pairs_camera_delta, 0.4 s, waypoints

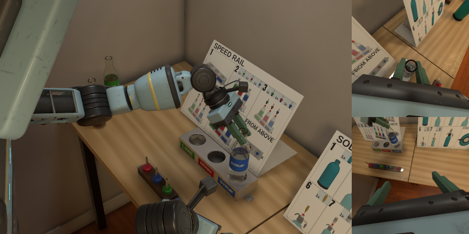R 55 219 863, 36 24 90, 83 35 -43, 110. L 193 55 1205, 58 78 25, -47 57 -67, 27. Base. Camera 1794, 0 -77 -64

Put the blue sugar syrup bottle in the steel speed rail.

R: position x=+0 y=+0 z=+0 | L: position x=+0 y=+8 z=+7 rotation rx=+0.0 ry=+0.1 rz=-0.1 grip=-27 | base forward=+0 left=+0 turn_left=+0.0
